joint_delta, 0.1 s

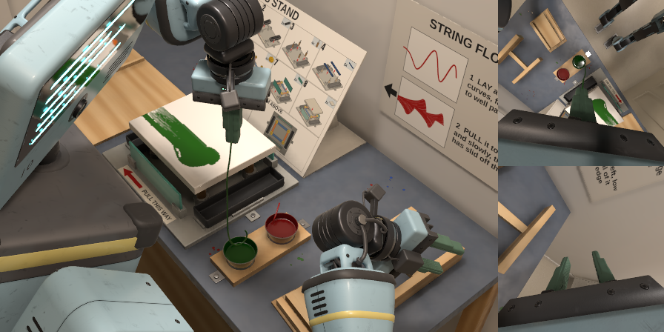R joints 73 40 -46 113 3 -95 -23, 619 -313 157, 76 -41 -50, 44 -24 87, 42. L joints 143 12 -87 94 116 -96 -56, 422 -5 314, 0 0 -100, -64 77 0, 0. Torso joints 401. Base. Camera -26 -648 995, 43 58 -69, 80 -60 -1

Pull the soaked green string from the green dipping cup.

L492502497509492507506500
